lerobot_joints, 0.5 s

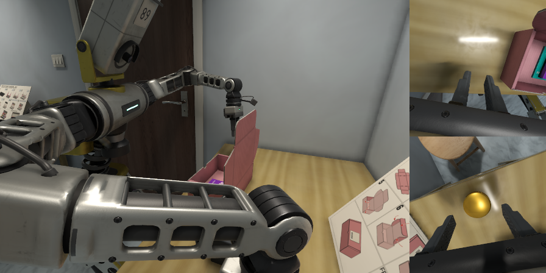R joints 105 63 -119 87 -82 76 -47, 465 -399 60, 0 0 -100, -93 37 0, 80. L joints 117 63 -117 106 106 -74 18, 442 276 138, 9 -18 -98, -35 -93 14, 24. Torso joints 353. Base. Camera 411 -591 436, -12 93 -34, 99 12 -1
{"right_j1.pos": 105.4, "right_j2.pos": 63.2, "right_j3.pos": -118.6, "right_j4.pos": 86.6, "right_j5.pos": -81.9, "right_j6.pos": 76.0, "right_j7.pos": -47.3, "right_grip.pos": 73, "left_j1.pos": 117.0, "left_j2.pos": 62.9, "left_j3.pos": -117.1, "left_j4.pos": 105.5, "left_j5.pos": 105.7, "left_j6.pos": -74.0, "left_j7.pos": 18.0, "left_grip.pos": 22, "t1.pos": 352.5, "forward.pos": 0.0, "left.pos": 0.0, "turn_left.pos": 0.0}

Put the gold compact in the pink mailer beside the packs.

{"right_j1.pos": 101.3, "right_j2.pos": 62.3, "right_j3.pos": -119.0, "right_j4.pos": 85.6, "right_j5.pos": -83.0, "right_j6.pos": 71.8, "right_j7.pos": -47.2, "right_grip.pos": 73, "left_j1.pos": 117.0, "left_j2.pos": 62.9, "left_j3.pos": -117.1, "left_j4.pos": 105.5, "left_j5.pos": 105.7, "left_j6.pos": -74.0, "left_j7.pos": 18.0, "left_grip.pos": 22, "t1.pos": 352.3, "forward.pos": -0.1, "left.pos": 0.1, "turn_left.pos": 0.0}
